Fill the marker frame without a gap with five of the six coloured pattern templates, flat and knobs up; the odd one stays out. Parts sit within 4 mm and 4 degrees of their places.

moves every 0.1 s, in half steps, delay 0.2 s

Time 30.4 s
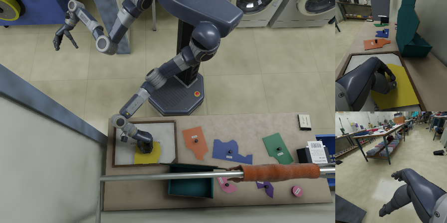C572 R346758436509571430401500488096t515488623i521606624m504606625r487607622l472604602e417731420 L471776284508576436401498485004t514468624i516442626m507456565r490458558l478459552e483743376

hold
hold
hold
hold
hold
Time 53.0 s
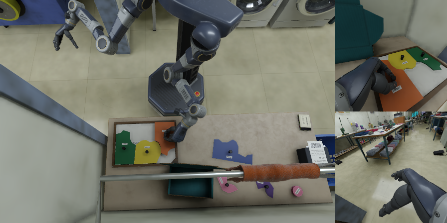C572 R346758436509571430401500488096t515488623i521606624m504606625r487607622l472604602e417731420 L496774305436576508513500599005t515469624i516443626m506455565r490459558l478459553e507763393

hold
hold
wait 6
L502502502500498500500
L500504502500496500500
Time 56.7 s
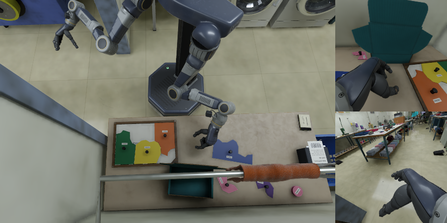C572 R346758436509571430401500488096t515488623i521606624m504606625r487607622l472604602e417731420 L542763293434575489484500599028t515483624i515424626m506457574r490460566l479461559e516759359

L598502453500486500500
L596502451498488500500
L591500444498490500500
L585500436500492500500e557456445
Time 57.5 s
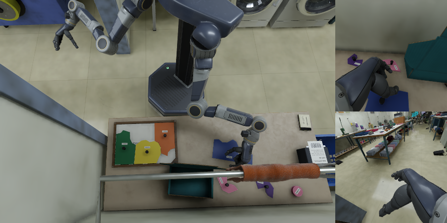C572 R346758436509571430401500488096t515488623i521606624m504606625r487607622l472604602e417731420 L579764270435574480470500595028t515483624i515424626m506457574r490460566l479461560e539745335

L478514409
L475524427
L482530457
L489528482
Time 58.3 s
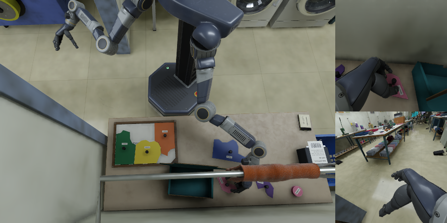C572 R346758436508571430401500488096t515488623i521606624m504606625r487607622l472604602e417731420 L578772243437574478467500594028t515483624i515424626m506457574r490460566l479461560e545737329

hold
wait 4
L498498502
hold
hold
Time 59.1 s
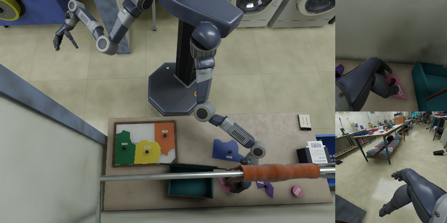C572 R346758436508571430401500488096t515488623i521606624m504606625r487607622l472604602e417731420 L577772242437574478467500594028t515483624i515424626m506457574r490460566l479461560e545738329

hold
L498510500t500495500i500507500
L496522498
L496526500t500495500i500507500
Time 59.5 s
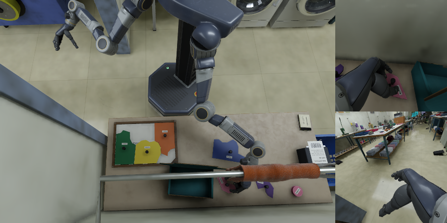C572 R346758436508571430401500488096t515488623i521606624m504606625r487607622l472604602e417731420 L577772242437574478467500594028t515483624i515424626m506457574r490460566l479461560e545738329

L498520502t500496500i500507500
L500514502t500496500i500507500
L500506502t500496500i500507500
Lt500495500i501508500
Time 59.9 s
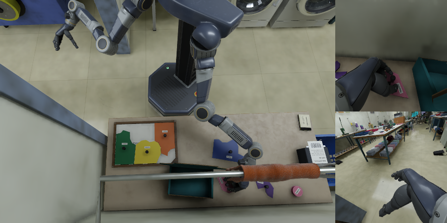C572 R346758436508571430401500488096t515488623i521606624m504606625r487607622l472604602e417731420 L576778242437574478467500594016t515476624i515434626m507457574r490460566l479461560e545739330

L500500500t500495500i501507500
Lt500495500i501508500
L500498502t500495500i501508499
Lt500498500i501506499
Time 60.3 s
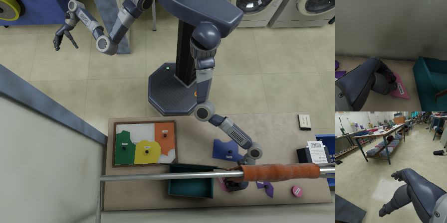C572 R346758436508571430401500488096t515488623i521606624m504606625r487607622l472604602e417731420 L576779242437574478467500594007t515471625i516442627m507457574r490460566l479461560e545739330

Lt500494498i501507497m500500499r500500499l500499499
Lt501491497i502509496m500500497r500500497l500500497
Lt501489497
L500494502i501510497m500500497r500500497l501500497
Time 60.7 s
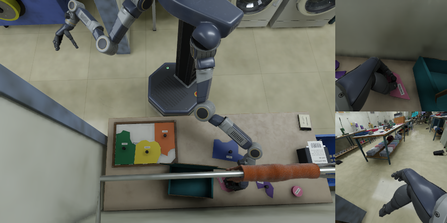C572 R346758436508571430401500488096t515488623i521606624m504606625r487607622l472604602e417731420 L576778242437574478467500594005t515471624i516445626m507456573r490460565l479461559e545739330

L500480502m500500497r500500497l501499497
L502464506498498500500
L507448524498490500500m500500497r500500497l500500498e472500499
L516440547500484500500m500500497l500499498e460510506
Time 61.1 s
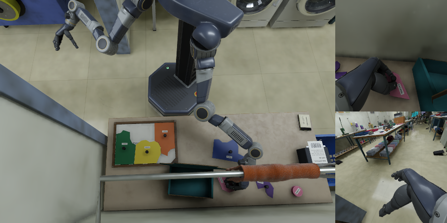C572 R346758435508571430401500488096t515488623i521606624m504606625r487607622l472604602e417731420 L576775242437574477466500594005t515470624i516445626m507456569r490460561l479460555e544739330

L526456575500476500500e457528520
L531478597500470502500m500499498r500499498
L515490607500466502500
L487498605502466502500
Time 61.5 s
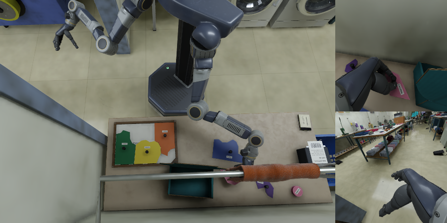C572 R346758436508571430401500488096t515488623i521606624m504606625r487607622l472604602e417731420 L582766256442574466450501586005t515470624i516445626m507456566r490460559l479459553e535744334

L446500585502466502500
L413500560502466500500m500500499r499499499l500499499e418564626
L398500539500466500500e449568655
L393498525500468500500e491560659
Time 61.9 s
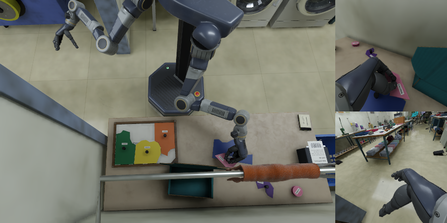C572 R346758436508571430401500488096t515488623i521606624m504606625r487607622l472604602e417731420 L575765273451574454431500572005t515470624i516445626m507455565r490459558l479459553e522754347

L393496515500468500500e524542635
L392496509500468502500e520520593
L390498505498466502500e489502555
L386500505500466502500
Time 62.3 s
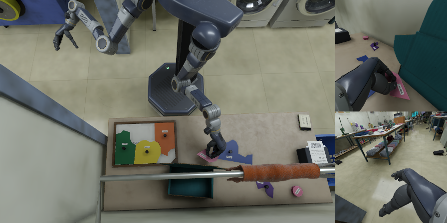C572 R346758436508571430401500488096t515488623i521606624m504606625r487607622l472604602e417731420 L549765278467575442413500550005t515470624i516445626m507455564r490458557l478458552e519767385

L384500505500466502500
L386500503500464500500
L388500501500464500500
L390500499500464500500
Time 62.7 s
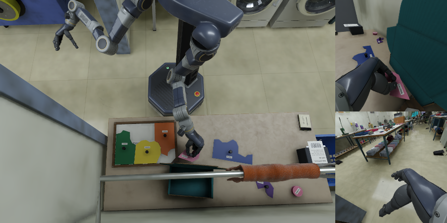C572 R346758436509571430401500488096t515488623i521606624m504606625r487607622l472604602e417731420 L527765279481574436404500529005t515470624i516445626m507455564r490458557l478458552e511765389

L402512497500466500500
L420526494500472500500
L452534496500484500500
L482534499500492502500
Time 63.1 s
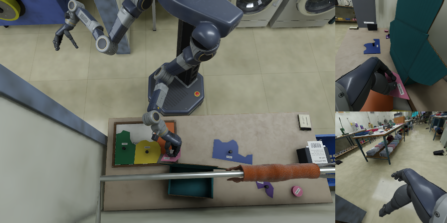C572 R346758436509571430401500488096t515488623i521606624m504606625r487607622l472604602e417731420 L502768278500574433400501500005t515470624i516445626m507455564r490458557l478458552e492753386

L500524500
hold
hold
L502500500
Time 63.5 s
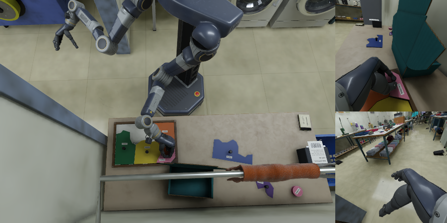C572 R346758436509571430401500488096t515488623i521606624m504606625r487607622l472604602e417731420 L499773278502574433400500496005t515470624i516445626m507455564r490458557l478458552e492753385

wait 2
L502500502
hold
L502500500
L502506498
L502510498
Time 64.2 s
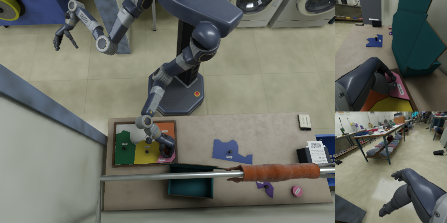C572 R346758436509571430401500488096t515488623i521606624m504606625r487607622l472604602e417731420 L499774278502574433400500497005t515470624i516445626m507455564r490458557l478458552e492753385

L504510500
L504510502
L502510502
L500510500
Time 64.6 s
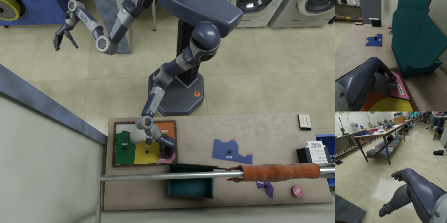C572 R346758436509571430401500488096t515488623i521606624m504606625r487607622l472604602e417731420 L500776277502574433400500497005t515470624i516445626m507455564r490458557l478458552e492754385

hold
L502502500
hold
hold
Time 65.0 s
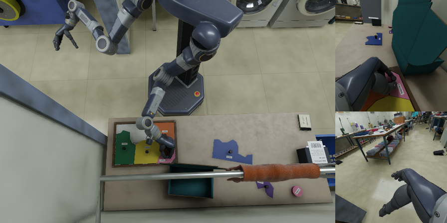C572 R346758436509571430401500488096t515488623i521606624m504606625r487607622l472604602e417731420 L499778277502574433400500497005t515470624i516445626m507455564r490458557l478458552e493754385

hold
L502502502
L504502500
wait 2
Lt500492498i501509497
Lt500497499i500504499
L502498500t500501500i500499500
L502494500t500502500i500498500
L502482500t500503500i500497500
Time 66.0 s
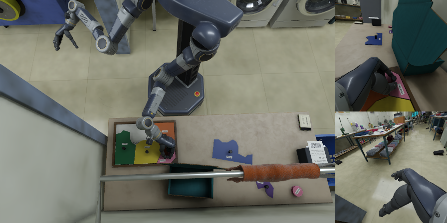C572 R346758436509571430401500488096t515488623i521606624m504606625r487607622l472604602e417731420 L500778277502574433400500497006t516471624i516444626m507455564r490458557l478458552e493754385

L506468502500498500500t500504500i499496500
L520454503502494502500t500509500i499486499m500500502r500501502l500501501
L540446504504490502500t500514500i499481499r500501504l501503503e479480489
L568456507504482502500t500509500i500485499m500503505l501502504e483484485
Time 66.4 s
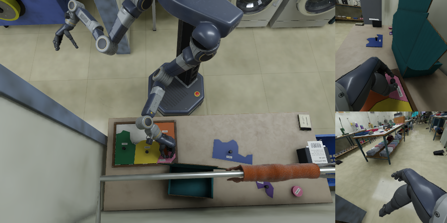C572 R346758436509571430401500488096t515488623i521606624m504606625r487607622l472604602e417731420 L501771277503575434400499495015t515476625i515439626m507455565r490459558l478458552e491753384

L593472510506476502500t500503500m500502505l500501502e493490478
L603484511506474502500t500498500m500500506r500500502l500500502e499494474
L603490511506476504500m500499505r500500502l500500502
L605496511506476504500t500498500
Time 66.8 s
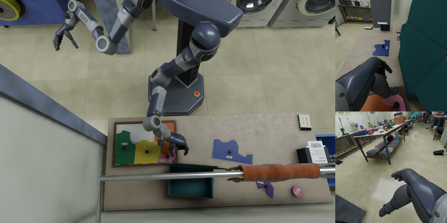C572 R346758436509571430401500488096t515488623i521606624m504606625r487607622l472604602e417731420 L520764279512578438402499479029t515484625i515424625m507457571r490459562l478461556e489750379

L605500511506474502500r500500502l501500502
L603500511508474502500r500500502
L603500511508474502500r500500502l500500502
L603500511506474502500r500500502e510486447
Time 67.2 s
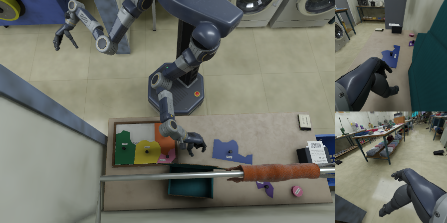C572 R346758436509571430401500488096t515488623i521606624m504606625r487607622l472604602e417731420 L540764282521581445407498463028t515483625i515424625m507457574r490459564l479461558e490750374

L603502511506474502500l500500501e513482445
L603506511506476502500e521484441
L601510509506476502500
L590516508506478502500
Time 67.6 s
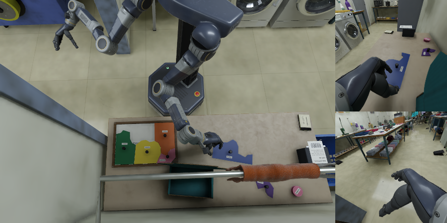C572 R346758436509571430401500488096t515488623i521606624m504606625r487607622l472604602e417731420 L563764284529584454416499445028t515483625i515424625m507457574r490459566l478461559e493747362

L574520507504484502500
L546524504502490500500
L522526501
L508516500
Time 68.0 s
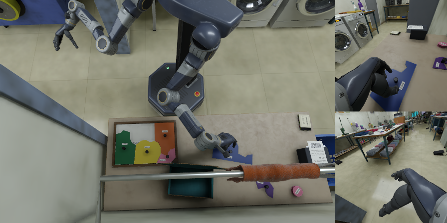C572 R346758436509571430401500488096t515488623i521606624m504606625r487607622l472604602e417731420 L581769286534586462425500434028t515483625i515424625m507457574r490459566l478461560e500745350

L502504500
L500500502
L500500502
hold
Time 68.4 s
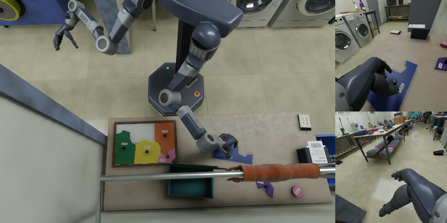C572 R346758436509571430401500488096t515488623i521606624m504606625r487607622l472604602e417731420 L583772285535586463426501433028t515483625i515424625m507457574r490459566l478461560e502746350

hold
hold
hold
L500498502
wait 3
L502510498t500495500i500504500
L504522494
L504526496t500495500i500504500
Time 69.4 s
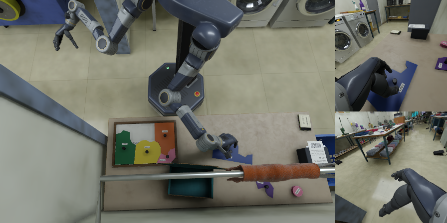C572 R346758436509571430401500488096t515488623i521606624m504606625r487607622l472604602e417731420 L583772286535586463426501433028t515483625i515424625m507457574r490459566l478461560e502746350

L502524500t500495500i500504500
L502516502t500495500i500504500
L502508502t500495500i500504500
Lt500495500i500504500
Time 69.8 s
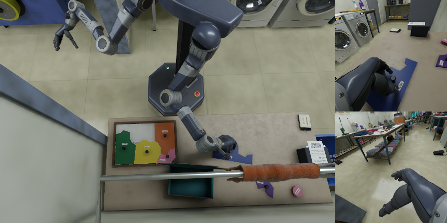C572 R346758436509571430401500488096t515488623i521606624m504606625r487607622l472604602e417731420 L583777285535586463426501433020t516477625i515428625m507457574r490459566l478461560e503747350

L500500502t500495500i500504500
Lt500495500i500504500
Lt500495500i500504500
Lt499495500i500504500
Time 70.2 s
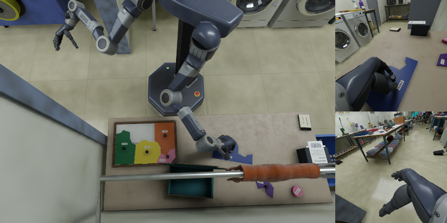C572 R346758436509571430401500488096t515488623i521606624m504606625r487607622l472604602e417731420 L583778285535586463426501433011t516471625i515433625m507457574r490459566l478461560e503748351

Lt499495500i500504500
Lt499495500i500505500
Lt500497499i500503499
L502498500t501493497i501507498m500500497r500500497l501500498
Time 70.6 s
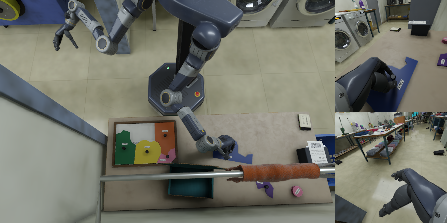C572 R346758436509571430401500488096t515488623i521606624m504606625r487607622l472604602e417731420 L583778285535586463426501433004t515466625i515437626m507457574r490459566l478461560e503748351

L502484500
L500464502t501491497i501508498m500500497r500500497l501500497
L496438508500504500500m500500497r500500497e482480493
L487424515500510500500t501492498m500500497l500500498
L462430534500516500500m500500497r500500497l500500498
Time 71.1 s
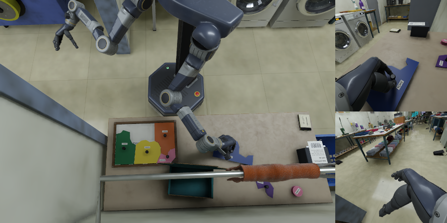C572 R346758436509571430401500488096t515488623i521606624m504606625r487607622l472604602e417731420 L583774285535586463426501433002t515465624i515438626m507457571r490460563l479461557e503747350

L439446555500522500500
L423470564500530500500m500500497r500499497l501499498e462528594
L415490562500534500500
L412498552500534500500
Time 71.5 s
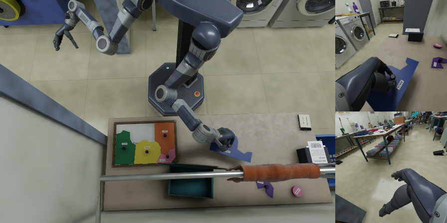C572 R346758436508571430401500488096t515488623i521606624m504606625r487607622l472604602e417731420 L573759293528586458416500445002t515465624i515438626m507456568r490460560l479461555e494748363

L412500538500536500500m500499498r500499499l500499499
L415500528502538502500
L419500522502538502500
L425500516500538500500
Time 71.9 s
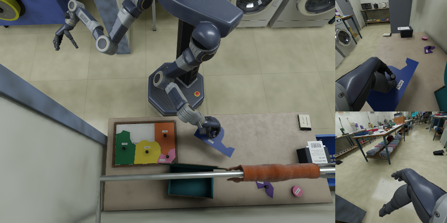C572 R346758436509571430401500488096t515488623i521606624m504606625r487607622l472604602e417731420 L552758303516586451405501470003t515464624i515438626m507456565r490458558l479459553e495756386

L428500511500538500500e523514555
L432500509502538502500
L434500507502538502500
L438500505500538500500
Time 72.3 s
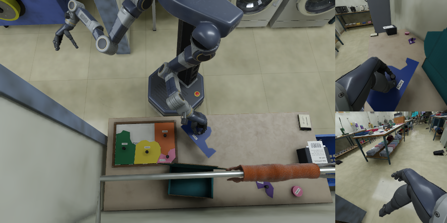C572 R346758436509571430401500488096t515488623i521606624m504606625r487607622l472604602e417731420 L537758306503586449400501495003t515464624i515438626m507455564r490458558l479459553e499759396

L440500503500538500500
L442498503500538502500
L444498505500538502500
L448498504500538500500
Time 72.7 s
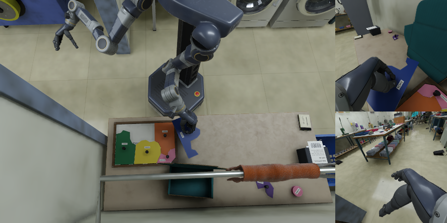C572 R346758436509571430401500488096t515488623i521606624m504606625r487607622l472604602e417731420 L520758308486586451404501528003t515464624i515438626m507455564r490458558l479459553e507762404

L450498502500538500500
L450500502500538500500
L450500502500538500500
L452498502500538502500
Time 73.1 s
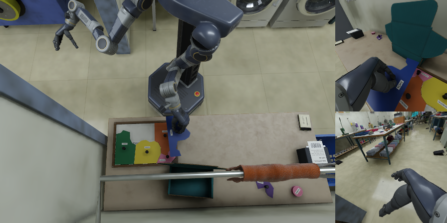C572 R346758436509571430401500488096t515488623i521606624m504606625r487607622l472604602e417731420 L509758309474586456414501551003t515464624i515438626m507455564r490458558l479459553e511764405

L454498500500538502500
L456498500500538500500
L456498502500538500500
L456498502500538502500
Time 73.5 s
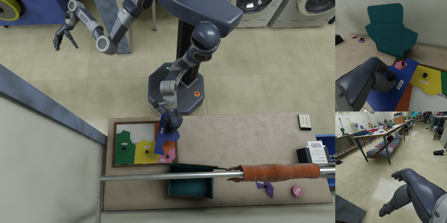C572 R346758436509571430401500488096t515488623i521606624m504606625r487607622l472604602e417731420 L497758309463586466433500574003t515464624i515438626m507455564r490458558l479459553e515765405

L458498502500538502500
L460498500500538500500
L458498500500538500500
L458498500500538502500
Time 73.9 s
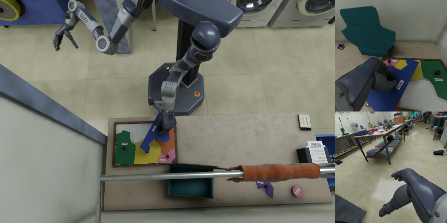C572 R346758436509571430401500488096t515488623i521606624m504606625r487607622l472604602e417731420 L486758310454586478457500591003t515464624i515438626m507455564r490458558l479459553e515766402

L460500500500538502500
L462500502498538500500
L460500502498538500500
L462502500500538502500e469486479
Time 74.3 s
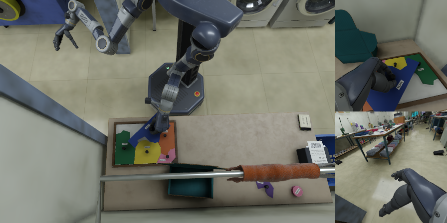C572 R346758436509571430401500488096t515488623i521606624m504606625r487607622l472604602e417731420 L476758310450586493486500599003t515464624i515438626m507455564r490458558l479459553e511765399

L462506500500538502500
L464510500500538500500
L466514500500538500500
L470520499500538500500
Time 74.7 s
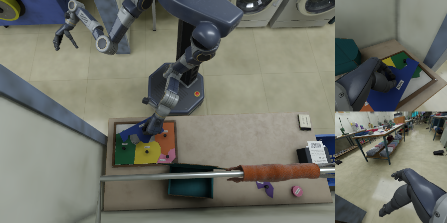C572 R346758436509571430401500488096t515488623i521606624m504606625r487607622l472604602e417731420 L467759311450586508516500599003t515464624i515438626m507455564r490458558l479459553e506762394

L474528501500536500500
L480534501500534502500
L486538499500530502500
L494538498500520500500
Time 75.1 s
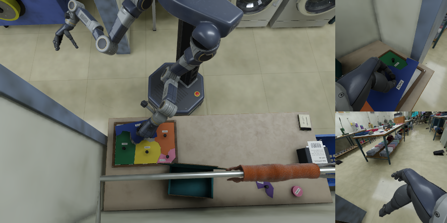C572 R346758436509571430401500488096t515488623i521606624m504606625r487607622l472604602e417731420 L460764312455586522543500590003t515464624i515438626m507455564r490458558l479459553e503761388

L500534500500512500500
L502520502500506500500
hold
hold
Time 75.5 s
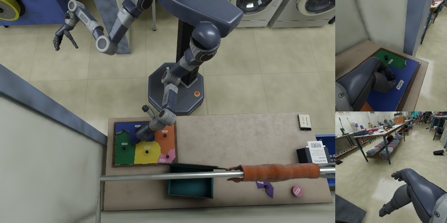C572 R346758436509571430401500488096t515488623i521606624m504606625r487607622l472604602e417731420 L458773312459586530559500581003t515464624i515438626m507455564r490458558l479459553e505762386

L502498500
hold
hold
Lt502493498i502509497r500499499
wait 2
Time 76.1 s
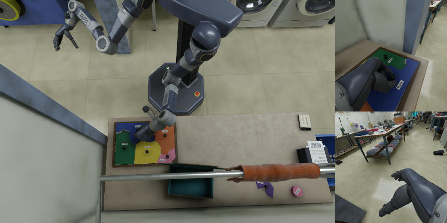C572 R346758436509571430401500488096t515488623i521606624m504606625r487607622l472604602e417731420 L458773312459586530559500581003t515464624i515438626m507455564r490458558l479459553e505762386

Li501508498
Lt500492498
hold
hold
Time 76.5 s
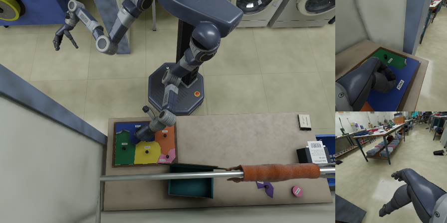C572 R346758436509571430401500488096t515488623i521606624m504606625r487607622l472604602e417731420 L458773312459586530559500581003t516465624i516439625m507455564r490457557l479459553e505762386

hold
hold
L504500502498492502500
L504504502498486504500
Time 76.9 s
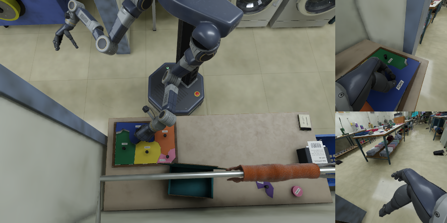C572 R346758436509571430401500488096t515488623i521606624m504606625r487607622l472604602e417731420 L458773312459586530559500581003t515465625i516439626m507455564r490457557l479459553e505762386

L504506502498490502500
L502506502e500500508
L502506500
L502506500
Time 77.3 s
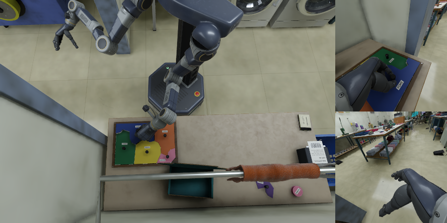C572 R346758436509571430401500488096t515488623i521606624m504606625r487607622l472604602e417731420 L458774312456586526553502585003t515465625i516439626m507455564r490457557l479459553e507763389

L502508502
L502506502
L502504500
L502502500
